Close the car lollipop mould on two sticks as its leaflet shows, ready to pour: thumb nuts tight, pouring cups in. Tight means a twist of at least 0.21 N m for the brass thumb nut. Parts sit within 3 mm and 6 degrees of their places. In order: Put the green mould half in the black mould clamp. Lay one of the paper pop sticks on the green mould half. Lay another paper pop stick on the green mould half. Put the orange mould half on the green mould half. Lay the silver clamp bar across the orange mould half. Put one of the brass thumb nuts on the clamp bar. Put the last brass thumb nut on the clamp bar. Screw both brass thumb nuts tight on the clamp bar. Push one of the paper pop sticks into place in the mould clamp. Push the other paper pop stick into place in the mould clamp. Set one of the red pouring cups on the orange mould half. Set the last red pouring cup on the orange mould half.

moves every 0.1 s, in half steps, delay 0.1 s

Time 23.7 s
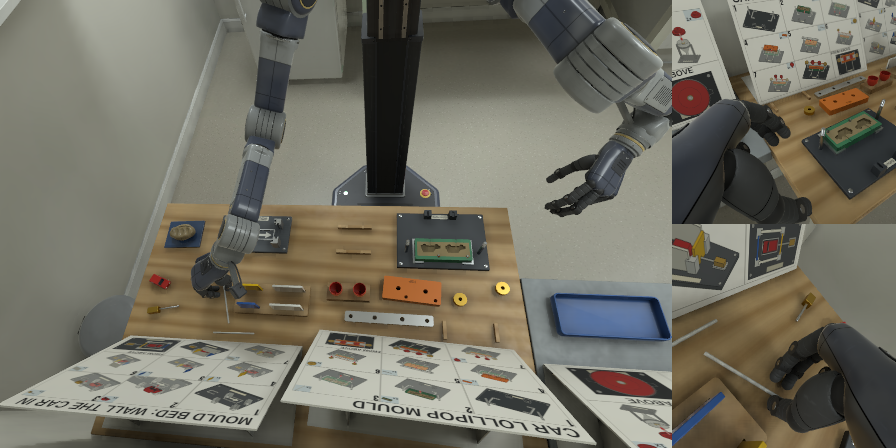C560 R403702320498600499403498474011t514534624i524560625m506560625r490540566l478539560e437657407 L594667355441581506529514595066t515493624i524413625m506413625r490460566l479461559e577589357

hold
Rt501499500
hold
R499504503t501505500i500495500m500495500
R499500503t501505500
Rt501505500i500494500m500495500
R499500503t500506500i500494500m500494500
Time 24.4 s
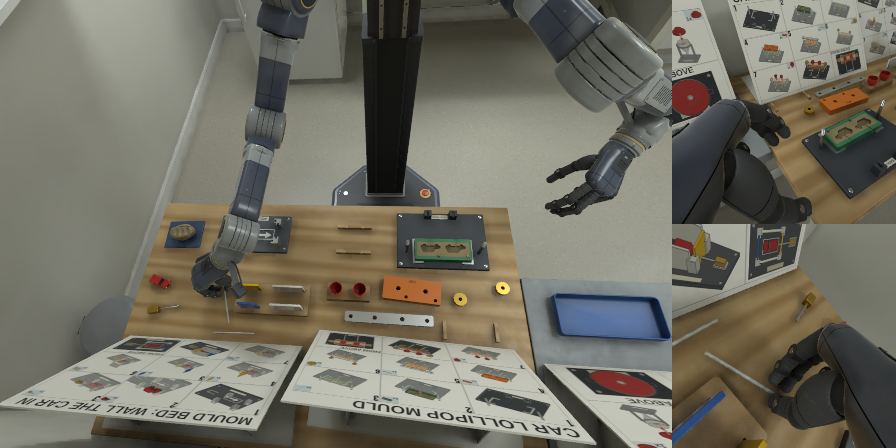C560 R404702320498600499403498474004t515537624i524556626m506556625r490540566l478539560e437657407 L594667355441581506529514595066t515493624i524413625m506413625r490460566l479461559e577589357

R496500508
R489500516t500503499i500498499m500499499
R483500520t501506498i499496499m500497499r500500499l500500499
R480500523t501508497i499495498m499496498r500500497l501500497
R480500523
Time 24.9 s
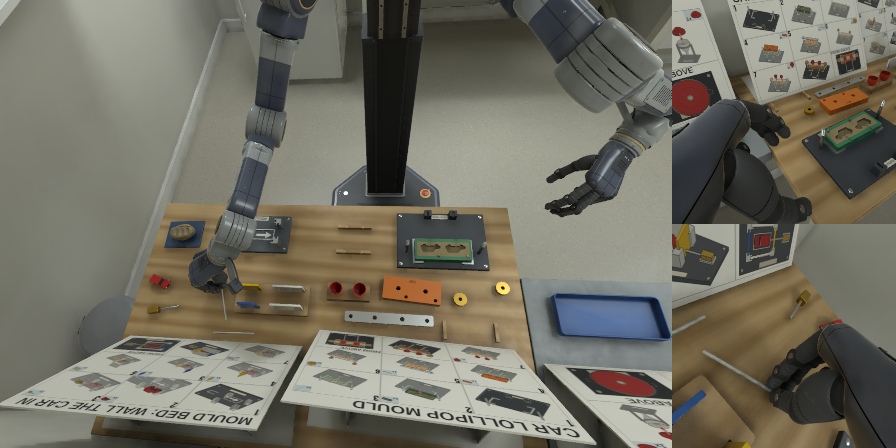C560 R400702324498600499403498474000t515542624i524550626m506551625r490540565l479539558e436658410 L594667355441581506529514595066t515493624i524413625m506413625r490460566l479461559e577589357

R481500525r500500497l501501497
R483500525r500500497l500500498
R480500523r500500497l500500498
R482500523r500500497l500500498
R484500522r500501498l500501498
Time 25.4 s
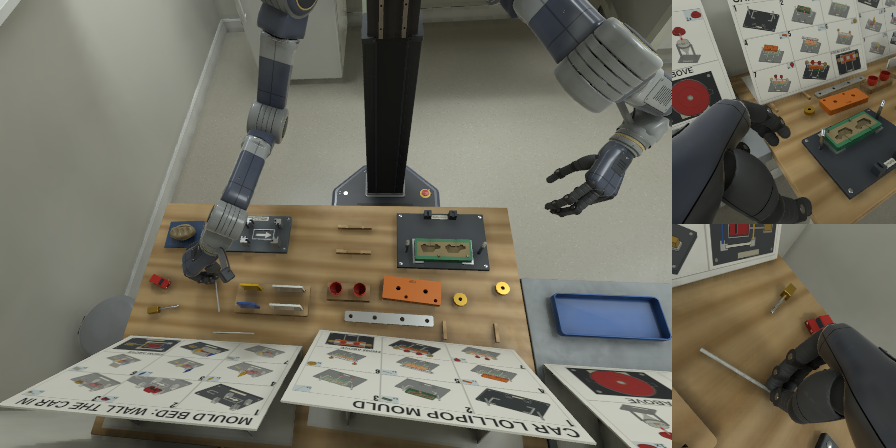C560 R395702330498600499403498474000t515542624i524550625m506550625r490540560l479540554e437660415 L594667355441581506529514595066t515493624i524413625m506413625r490460566l479461559e577589357

R489500516r500501498
Rl500501499
R499500503r499501499l500501499
hold
Rr500501499
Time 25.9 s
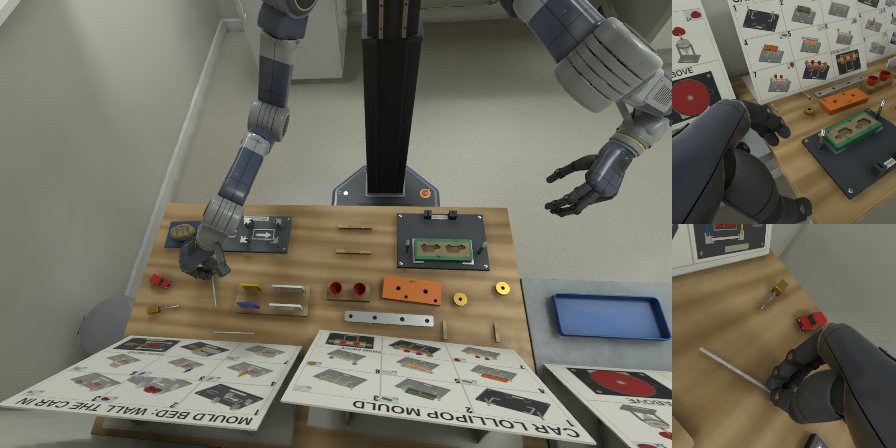C560 R394702332498600499403498474000t515542624i524550625m506550625r490541558l478541553e437661417 L594667355441581506529514595066t515493624i524413625m506413625r490460566l479461559e577589357

Rt500505498i499498499m500498499r500501500
Rt500499500i500503500m501503500r500500502l500500502
Rt500493501i501508501m501508501r500499507l501498504
Rt500491501i501510501m500509501r500499504l501498506
Rt500491500i499507500m500507500
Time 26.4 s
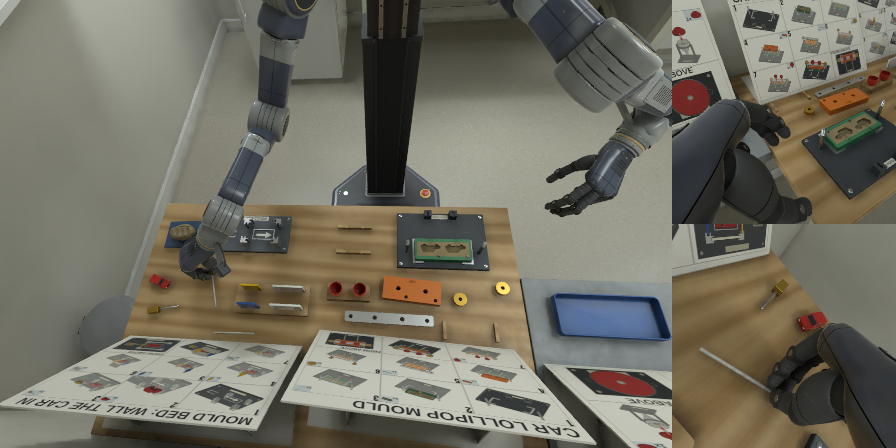C560 R394702332498600499403498474004t515538624i525557626m506557626r490541563l479539557e437661417 L594667355441581506529514595066t515493624i524413625m506413625r490460566l479461559e577589357

Rt500493501r500500502l500499502
Rt500495500i499501500m500501500l500500502
Rt500496500r500500502l500500501
Rr500500502
R501498502
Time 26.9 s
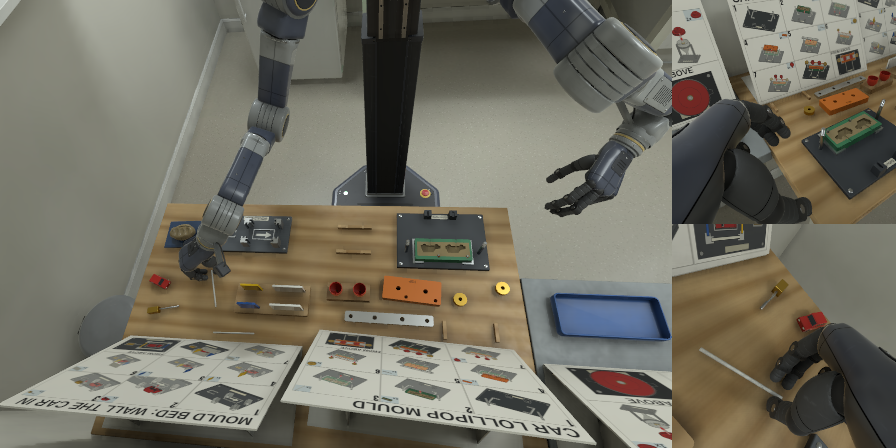C560 R394702332498600499403498474014t515531624i523561626m506561625r490541565l479539560e437661417 L594667355441581506529514595066t515493624i524413625m506413625r490460566l479461559e577589357

R501490502t500499501
R499474503t500501501
R501454497499494503500t500503500
R508438485499484503500
R515446470498468501500
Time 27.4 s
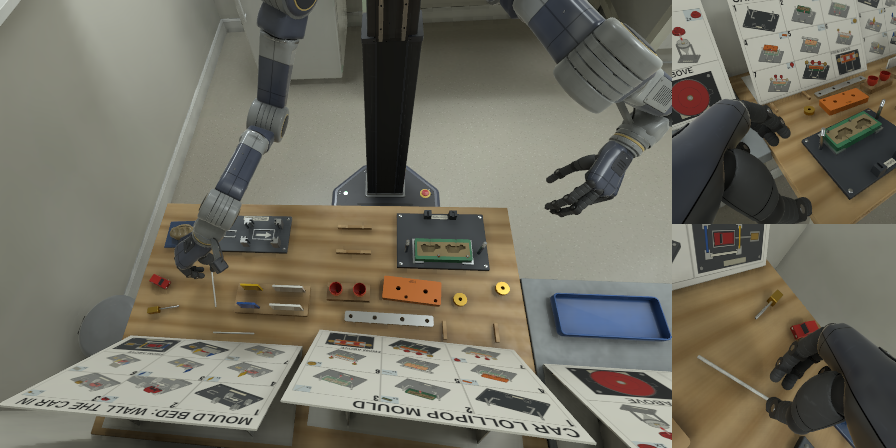C560 R395693330497600498405497469013t515532624i523561626m506560626r490541566l479539560e436660416 L593667355441581506529514595066t515493624i524413625m506413625r490460566l479461559e577589357

R524472450498448501500e481488494
R531492439497436503500e480488496
R530498438495434504500
R532498437495434504500
R532500437496434501500
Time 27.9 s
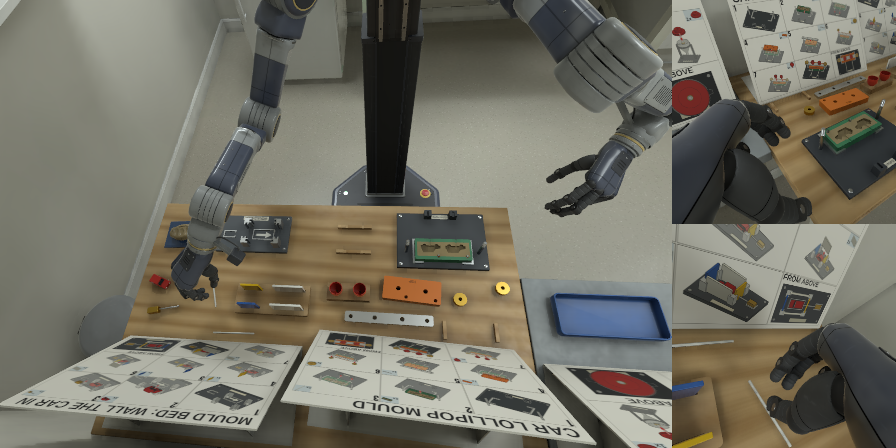C560 R402690314496600494437493422013t515533624i523561626m506560626r490541566l479539560e431657414 L593667355441581506529514595066t515493624i524413625m506413625r490460566l479461559e577588357

R531500435496434501500
R529500436494432502500
R526498443494440502500
R522498457494454502500
R515498474496470501500
